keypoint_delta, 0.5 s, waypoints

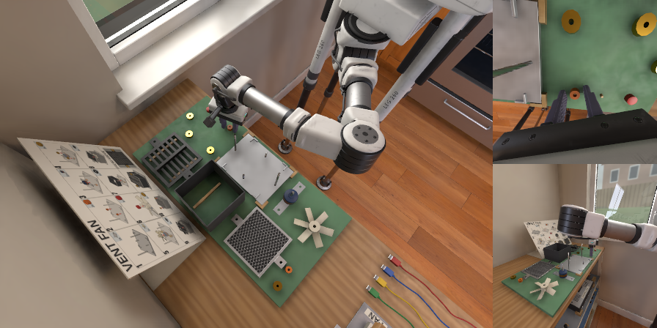R -42 778 471, 0 100 0, -91 0 41, 32. Base. Camera 1625, 2 92 40, 100 -2 0

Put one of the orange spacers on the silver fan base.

R500497500471499513529499487 B500500500
